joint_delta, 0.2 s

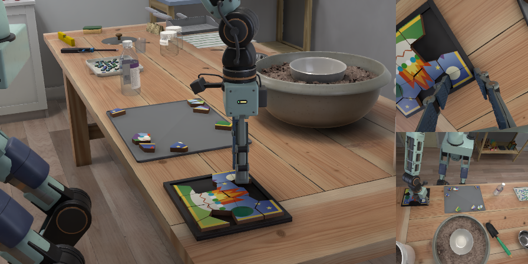R joints 17 58 -2 89 4 32 -16, 544 -172 33, 0 0 -100, 9 100 0, 54. Torso joints 270. Base. Camera 359 -1178 510, 9 93 -37, 99 -11 -3

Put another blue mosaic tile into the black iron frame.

R500488500505500507500500
